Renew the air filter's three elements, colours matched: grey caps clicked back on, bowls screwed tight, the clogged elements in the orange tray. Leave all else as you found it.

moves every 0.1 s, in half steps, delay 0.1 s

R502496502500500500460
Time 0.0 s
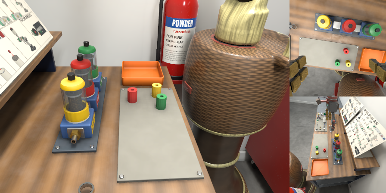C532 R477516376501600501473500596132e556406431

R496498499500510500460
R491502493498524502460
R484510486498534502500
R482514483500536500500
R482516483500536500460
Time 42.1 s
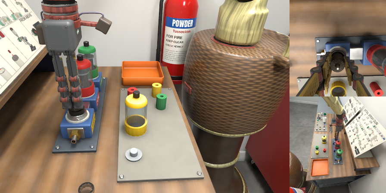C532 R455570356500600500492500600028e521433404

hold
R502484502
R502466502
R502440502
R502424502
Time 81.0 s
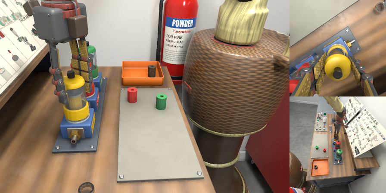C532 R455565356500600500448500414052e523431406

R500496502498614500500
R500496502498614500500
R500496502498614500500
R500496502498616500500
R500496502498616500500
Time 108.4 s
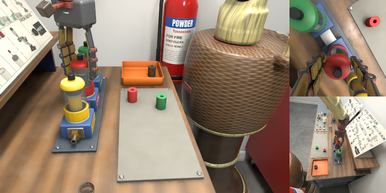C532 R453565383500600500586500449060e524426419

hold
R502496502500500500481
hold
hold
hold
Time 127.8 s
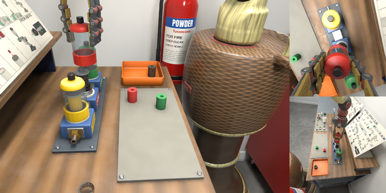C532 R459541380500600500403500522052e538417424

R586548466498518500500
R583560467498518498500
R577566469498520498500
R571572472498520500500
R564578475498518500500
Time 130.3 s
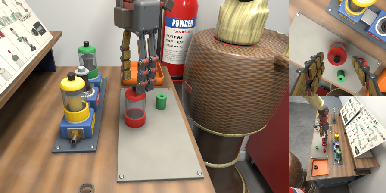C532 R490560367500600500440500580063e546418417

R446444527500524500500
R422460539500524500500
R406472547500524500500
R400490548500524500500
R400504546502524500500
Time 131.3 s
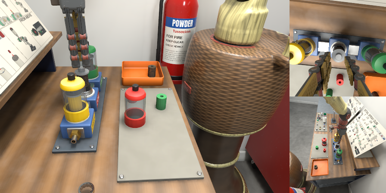C532 R453557383501600499479501598033e529423421

R502520502502522502500
R502508502500514502500
hold
hold
R502496502500500500475
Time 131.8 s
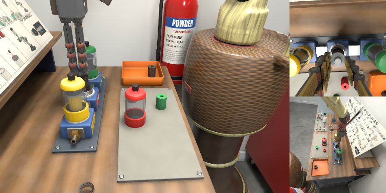C532 R453561383500600500492500600033e526425420

Re487492490
hold
hold
hold
hold
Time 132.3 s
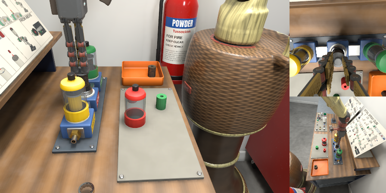C532 R453561383500600500492500600018e526424420

hold
hold
hold
hold
R502490502
R502484502
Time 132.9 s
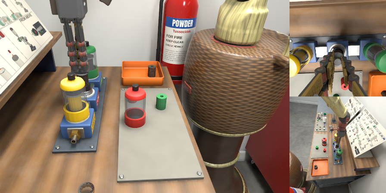C532 R453561383500600500492500600016e526424420

R502474502
R506468503
R513470506
R526474514
R549486523
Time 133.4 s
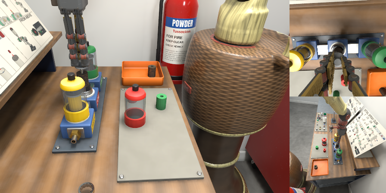C532 R454556383500600500492500600016e529422421

R572498534
R587512541
R593524542
R593534542
R591542541
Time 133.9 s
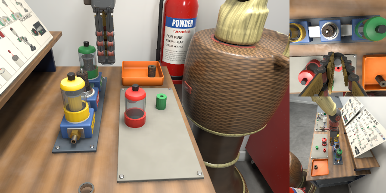C532 R472557391500600499492500600016e541416427

R587548539
R583556538
R578564535
R568572530
R548570521
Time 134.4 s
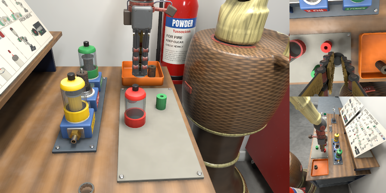C532 R495572401500600500492500600016e546416429

R528564514
R513546508
R507530505
R502516502
R502510502500500502516
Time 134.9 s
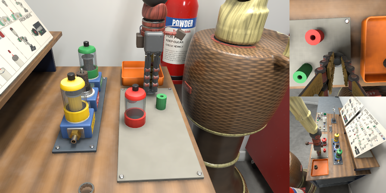C532 R501587404501600500492500600016e539422425

hold
R502500502
hold
hold
hold
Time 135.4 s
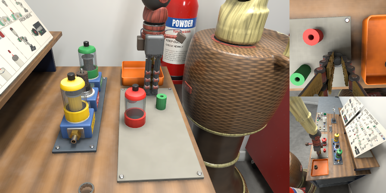C532 R502588404500600500492500600020e538423424

hold
hold
hold
hold
R500484502500500500511
R500468502
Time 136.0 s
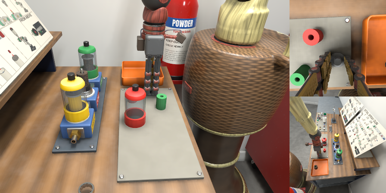C532 R502588404500600500492500600032e538423424

R498444502
R494426499
R475412490
R456412484
R437420475
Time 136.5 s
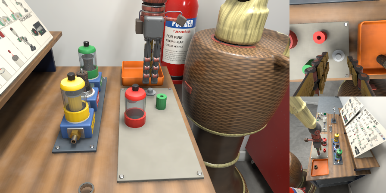C532 R499574403499600500492500600043e548416430

R424432469
R414442464
R410452463
R408462463
R406472462
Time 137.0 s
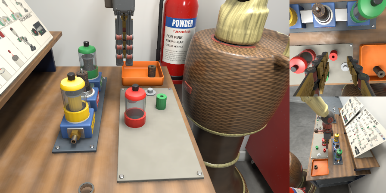C532 R479557394500600500492500600043e545414429

R406484462
R412496465
R431508472
R454520481
R479534493
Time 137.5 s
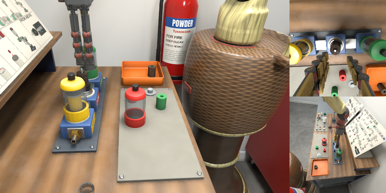C532 R456555384501600500492500600043e530421422

R494546499
R502550502
R504544503
R502532502
R502518502
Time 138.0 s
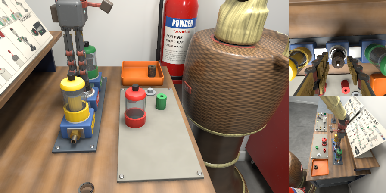C532 R453567383500600500492500600043e523427418

R502504502
hold
hold
R502496502500500500473
hold
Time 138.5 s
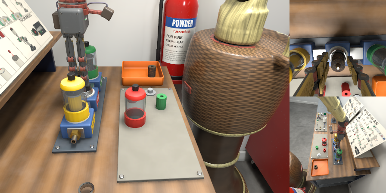C532 R453569383500600500492500600043e522428418

hold
hold
hold
hold
hold
hold
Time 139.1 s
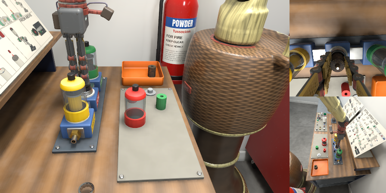C532 R453569383500600500492500600028e522428418

hold
hold
R502484502
R502470502
R502444502498498500500
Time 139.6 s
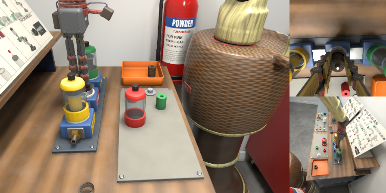C532 R453569383500600500492500600028e522428418

R502428502
R505418505
R510424512500500500500
R519440525
R529460540
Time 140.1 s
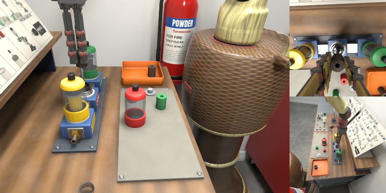C532 R454552384500600500491500600028e530420422

R544482561
R556498575500498500500
R561514581
R563524582
R561534581
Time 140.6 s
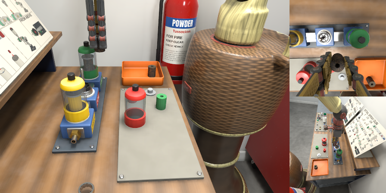C532 R467550401499600499490501600028e544413433

R559538579
R559542579502500498500
R560544577
R560548577502498500500
R558550575
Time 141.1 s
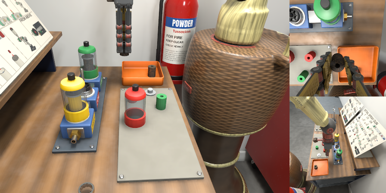C532 R481560419500600499490501600028e549412439

R551546568
R544540557
R532530543
R520520527
R510508514
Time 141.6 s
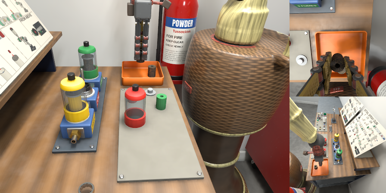C532 R493572435500600499490501599028e549414443

hold
hold
R502496500500498500500
hold
R502498502
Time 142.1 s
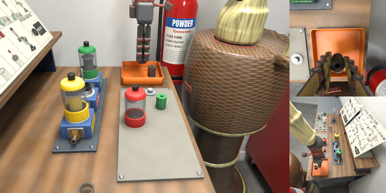C532 R494573436500600500489500599028e549414443

R502500502
R502512502
R502526502
R502546502
R500556500
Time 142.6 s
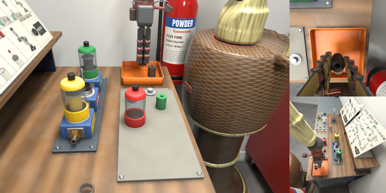C532 R494576437500600500489500599028e546416443

R502548500
R502530502
R504516503
R504510503500500500512
R502504500
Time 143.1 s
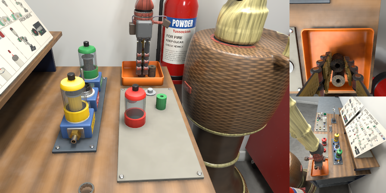C532 R494587437500600500489500599028e536422442

hold
hold
hold
hold
hold
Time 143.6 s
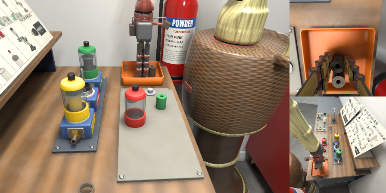C532 R494588436500600500489500599036e535422442

hold
hold
R502498502
hold
hold
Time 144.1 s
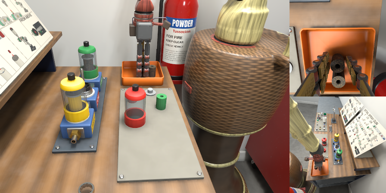C532 R494588437500600500489500599040e535422442

hold
R502486502
R502472502500502500503
R502454500
R502446498
R498448488
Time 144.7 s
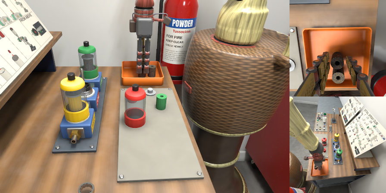C532 R494581436500600500490500599040e542418443

R498458471500502500500
R491468446
R489476424
R485484407
R486490399498502500500
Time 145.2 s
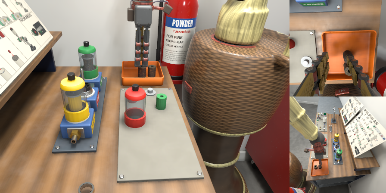C532 R493573426500600501490499600043e547415439

R488496397
R488500399
R489502409
R489502424
R491500446496502499500
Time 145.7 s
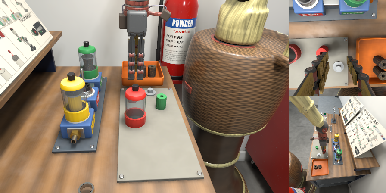C532 R489573400500600502491498600043e543418428

R497500467
hold
R502498498
R502498502
hold
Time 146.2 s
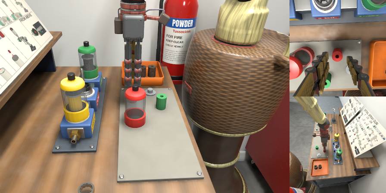C532 R488573392500600500492500600043e541419424

hold
hold
R502510502
R502526502
R502546500
R500554500
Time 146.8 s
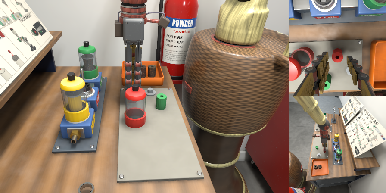C532 R488576392500600500492500600043e539421422

R500546502
R502528502
R504510503
hold
hold
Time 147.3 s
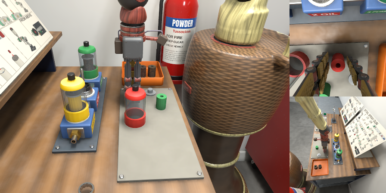C532 R487587391500600500492500600043e533426419

R499498504500500500474
R500498502
hold
R502496502
hold
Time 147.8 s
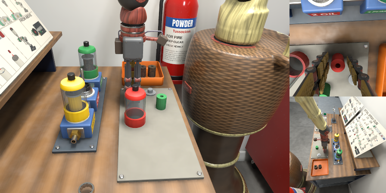C532 R487587391500600500492500600043e532426419

hold
hold
hold
hold
hold
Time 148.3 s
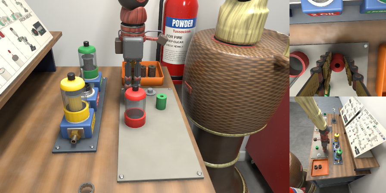C532 R487587391500600500492500600028e533426419

hold
hold
R502484502
R500468502
R492444499
R482426497
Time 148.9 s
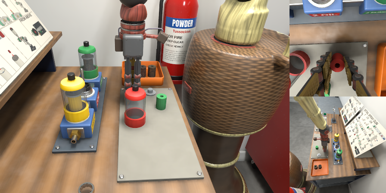C532 R487584391500600500492500600028e534425420

R465412493
R451410491
R439412487
R430420484
R420430483
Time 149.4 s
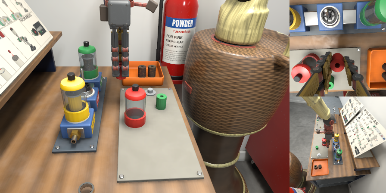C532 R478563389500600500492500600028e540418425

R416446482
R422470483
R433492486
R453506491
R470510496
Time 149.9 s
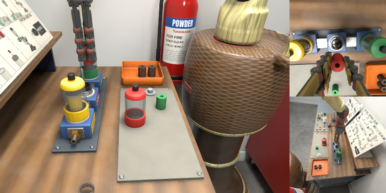C532 R457553384501600500492500600028e532420423

hold
R498498502
R502496502
hold
hold
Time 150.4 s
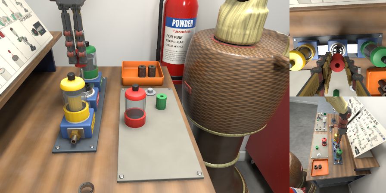C532 R453554383500600500492500600028e529422421

hold
R502500502
R504504503
R503510505
R501514504
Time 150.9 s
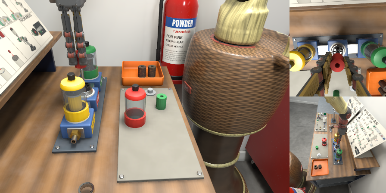C532 R453555383500600500492500600028e528422421

R502522502
R502528502
R502534502
R502538502
R502534502
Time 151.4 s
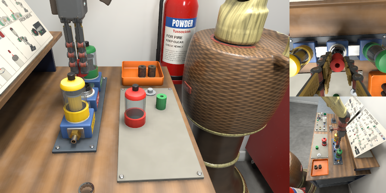C532 R453562383500600500492500600028e525425420

R502528502
R502518502
R502514502
hold
hold
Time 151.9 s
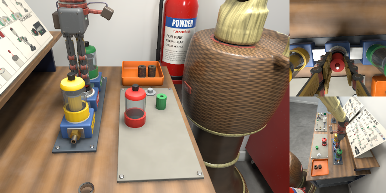C532 R453570383500600500492500600028e522428418

R502498502500500500516
hold
hold
hold
hold
hold
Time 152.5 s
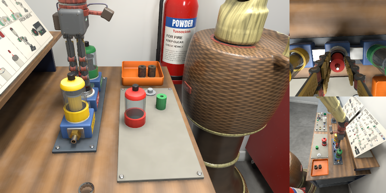C532 R453570383500600500492500600036e522429418

hold
hold
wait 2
R502484502
R502468502500500502489
R502446502
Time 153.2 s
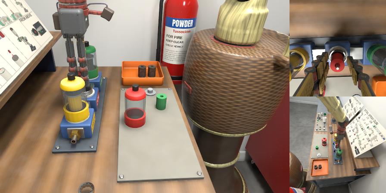C532 R453568383500600500492500600044e524427419

R503436505
R509440507
R523456511500500498500
R548472521
R570486530
